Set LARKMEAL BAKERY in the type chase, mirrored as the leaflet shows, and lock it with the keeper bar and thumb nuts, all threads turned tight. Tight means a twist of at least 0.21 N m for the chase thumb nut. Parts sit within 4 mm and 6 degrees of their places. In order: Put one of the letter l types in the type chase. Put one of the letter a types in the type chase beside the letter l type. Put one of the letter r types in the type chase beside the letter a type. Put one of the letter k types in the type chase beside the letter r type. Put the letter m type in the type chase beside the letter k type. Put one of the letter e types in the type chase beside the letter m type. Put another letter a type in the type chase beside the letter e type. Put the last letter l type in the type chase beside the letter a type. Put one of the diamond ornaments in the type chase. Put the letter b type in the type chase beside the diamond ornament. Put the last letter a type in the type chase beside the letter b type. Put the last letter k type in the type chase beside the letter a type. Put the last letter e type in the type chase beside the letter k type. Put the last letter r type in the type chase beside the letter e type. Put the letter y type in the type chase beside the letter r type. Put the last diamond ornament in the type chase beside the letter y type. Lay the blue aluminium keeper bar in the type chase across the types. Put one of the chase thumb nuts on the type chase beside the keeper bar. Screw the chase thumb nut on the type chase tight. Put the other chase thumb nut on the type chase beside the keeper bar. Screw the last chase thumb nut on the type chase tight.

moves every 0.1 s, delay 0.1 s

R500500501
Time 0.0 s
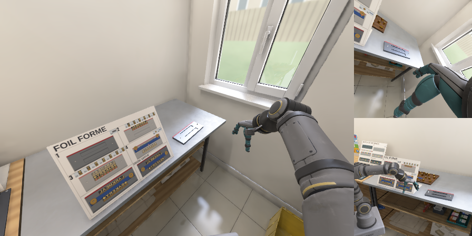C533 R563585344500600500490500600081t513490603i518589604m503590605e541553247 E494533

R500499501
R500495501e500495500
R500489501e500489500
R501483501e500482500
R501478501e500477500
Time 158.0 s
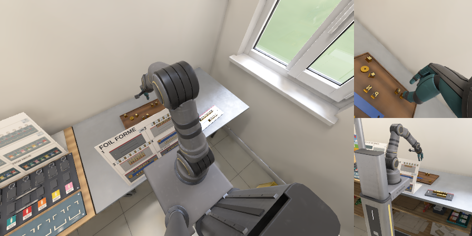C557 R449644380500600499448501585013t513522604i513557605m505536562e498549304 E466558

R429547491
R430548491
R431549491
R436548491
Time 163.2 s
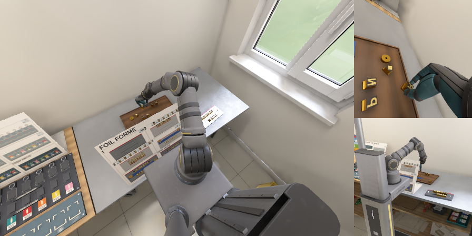C557 R436676389500600500406500533005t513527605i513552605m505537557e505580340 E466558

R500520500
R500520500
R500514500500500501500
hold
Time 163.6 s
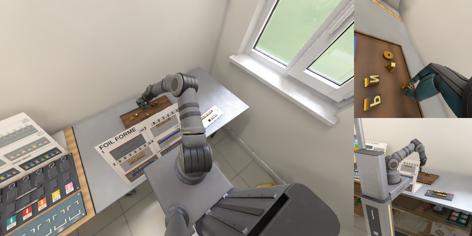C557 R436682389499600500406499533005t513527605i513552605m505537557e506585342 E466558

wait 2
Rt500504499i501497499
Rt500501500i500499500
R500499500t500499500i500501500
R500497500t500498500i500501500
R500489500t500498500i500502500
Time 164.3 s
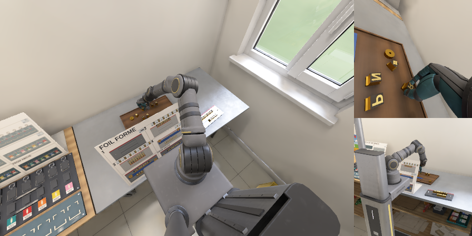C557 R436683389499600500406499533006t513527605i513553606m505537557e506586342 E466558

R500477500t500497500i500503500
R500455500500502500500t500496500i500504500
R500435501500503500500i500503500m500500502
R500420500500505500500i500501500m500499503
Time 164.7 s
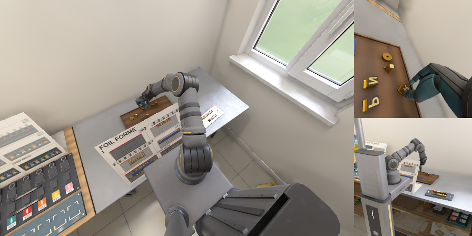C557 R436677389499600500406499534010t513524605i513556606m505537556e506581340 E466558

R501415499500506500500m500499503
R501413498499508500500m500499503
R501413498499509500500m500500502
R502413496499511500500
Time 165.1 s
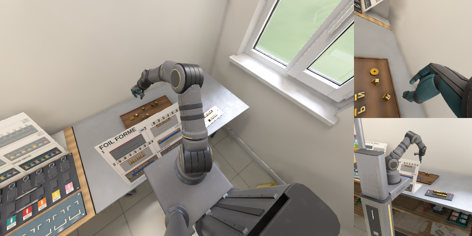C557 R436649389498600500408498540012t513522605i513557606m505535560e506564329 E466558

R502417493500514500500m500501501
R507433484500521499500m500501501
R510458476500529499500m500501501
R512502472499533499500m500501501
